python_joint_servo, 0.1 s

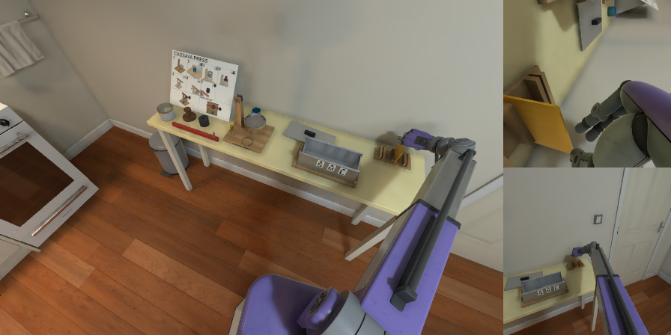R joints 30 84 287 57 -64 -142, 867 -306 114, 72 -16 -68, 22 98 0, 16, tips 15 32 122, 24 63 123, 6 63 123, -9 31 78, -19 32 70. Torso joints 646. Base. Head 16 53. Camera 28 190 818, 58 17 -80, 27 -96 0
arm.servo_j([0.529, 1.460, 0.287, 0.992, -1.124, -2.471])
arm.gripper.move(0.016)
arm.move_thumb(0.015, 0.032, 0.122)
arm.move_index(0.024, 0.063, 0.123)
arm.move_middle(0.006, 0.063, 0.123)
arm.move_ring(-0.009, 0.031, 0.078)
arm.move_little(-0.019, 0.032, 0.070)
torso.move(0.646)
base.move(0.000, 0.000, 0.000)
head.move(0.278, 0.925)

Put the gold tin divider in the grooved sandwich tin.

arm.servo_j([0.530, 1.433, 0.288, 1.003, -1.111, -2.496])
arm.gripper.move(0.010)
arm.move_thumb(0.015, 0.036, 0.122)
arm.move_index(0.024, 0.058, 0.122)
arm.move_middle(0.006, 0.059, 0.123)
arm.move_ring(-0.009, 0.032, 0.078)
arm.move_little(-0.018, 0.032, 0.071)
base.move(0.000, 0.000, -0.001)
